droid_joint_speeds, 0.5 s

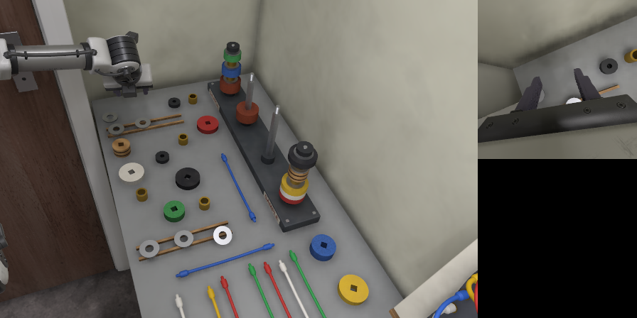R joints -75 96 101 100 -61 -70 98, 781 323 870, 36 40 -84, 75 -66 1, 58. Torso joints 624. Base. Camera 250 -369 1555, 57 36 -74, 61 -79 8

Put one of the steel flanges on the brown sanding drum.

[0.10, -0.01, -0.02, -0.08, -0.03, -0.40, -0.61, 0.47, 0.002, 0.000, 0.000, 0.000]
